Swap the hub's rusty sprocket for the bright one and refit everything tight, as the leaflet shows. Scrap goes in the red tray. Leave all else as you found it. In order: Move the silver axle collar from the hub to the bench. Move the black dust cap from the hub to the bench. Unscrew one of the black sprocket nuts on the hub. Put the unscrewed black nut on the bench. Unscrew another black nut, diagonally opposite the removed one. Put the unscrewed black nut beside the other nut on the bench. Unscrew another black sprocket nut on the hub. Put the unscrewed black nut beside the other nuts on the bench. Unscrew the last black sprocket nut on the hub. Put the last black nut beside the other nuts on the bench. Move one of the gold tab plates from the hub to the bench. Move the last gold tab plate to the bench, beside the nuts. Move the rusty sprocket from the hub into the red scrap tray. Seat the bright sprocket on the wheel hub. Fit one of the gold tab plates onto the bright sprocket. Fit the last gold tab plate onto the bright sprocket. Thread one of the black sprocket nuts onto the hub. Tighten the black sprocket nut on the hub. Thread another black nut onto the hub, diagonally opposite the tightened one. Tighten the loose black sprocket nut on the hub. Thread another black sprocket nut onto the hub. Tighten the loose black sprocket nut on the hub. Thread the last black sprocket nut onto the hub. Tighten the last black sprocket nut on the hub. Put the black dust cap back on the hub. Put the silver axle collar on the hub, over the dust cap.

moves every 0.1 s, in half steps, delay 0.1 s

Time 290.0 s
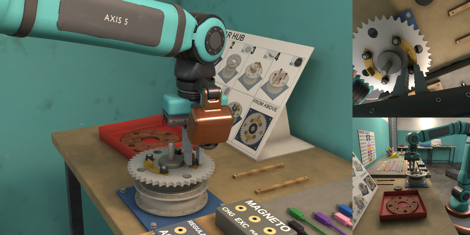C519 R506587440500600500600500507012

R498500498500638500500
R497500496500612500500
R497500497500568500500
hold
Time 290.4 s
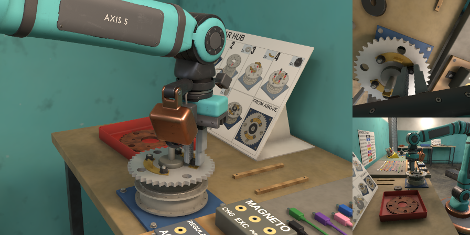C519 R506587440501600500582500443012

hold
hold
hold
R498498497498454501510
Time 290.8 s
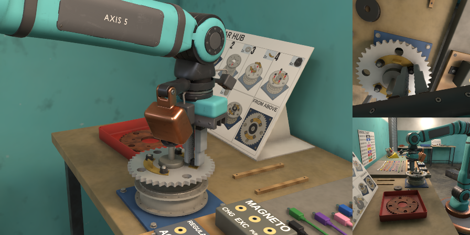C519 R506587440501600500580500440012

R498494497498408501506
R496494498498370501500
R495494498500356500500
R498496499500354500500
